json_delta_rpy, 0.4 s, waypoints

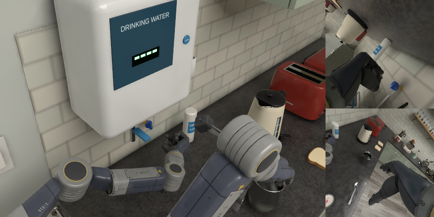R 576 -93 419, 0 0 -100, 100 0 0, 96, tips 15 -12 123, 21 106 124, 4 106 125, -13 107 122, -28 104 102. L 787 349 137, 25 97 2, -93 24 29, 0, tips 21 -44 80, 17 -48 125, 6 -44 74, -10 -40 66, -22 -38 60. Camera 142 -247 932, 57 56 -60, 72 -69 4

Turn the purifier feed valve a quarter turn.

{"right": {"position": {"x": -0.2, "y": 0.0, "z": 0.1}, "rotation": {"roll": 0.0, "pitch": -0.1, "yaw": 0.0}}, "left": {"position": {"x": 0.7, "y": 8.3, "z": -0.8}, "rotation": {"roll": 2.6, "pitch": -0.2, "yaw": -0.8}, "thumb": {"thumb_x": -0.1, "thumb_y": 0.1, "thumb_z": -0.1}, "index": {"index_x": -0.3, "index_y": -0.4, "index_z": 0.1}, "middle": {"middle_x": -0.1, "middle_y": 0.2, "middle_z": 0.2}, "ring": {"ring_x": 0.0, "ring_y": 0.1, "ring_z": 0.4}, "little": {"little_x": 0.3, "little_y": 0.2, "little_z": 0.7}}}
